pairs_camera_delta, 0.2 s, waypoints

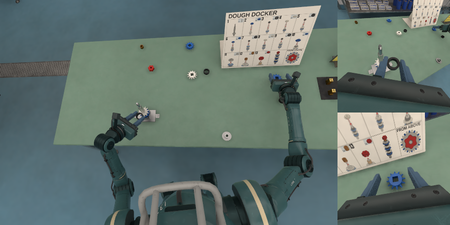R 587 -194 1076, 14 -64 76, 99 5 -14, 75. L -138 18 928, 53 -48 70, 81 52 -27, 32. Base. Camera 1074, -13 -30 -94

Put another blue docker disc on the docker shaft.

R: position x=+0 y=+0 z=+0 | L: position x=-35 y=-22 z=-13 rotation rx=-0.4 ry=-1.3 rz=-2.4 grip=-32 | base forward=+0 left=+0 turn_left=+0.0
